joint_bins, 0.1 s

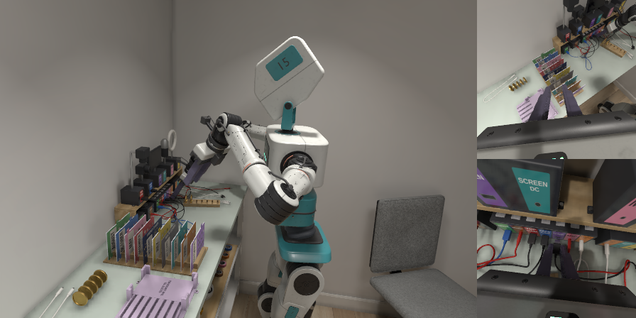R joints 88 59 -117 89 60 -40 58, 592 -404 36, 50 -8 -86, -15 -99 0, 18. L joints 98 72 -60 130 101 -85 27, 408 213 370, 47 -33 -82, -57 -82 0, 30. Torso joints 394. Base. Camera 255 1263 767, 0 -96 -29, -100 -1 5

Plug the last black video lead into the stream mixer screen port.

127 127 129 125 129 130 126 0 128 128 128 128 128 128 128 60 128 128 128 128
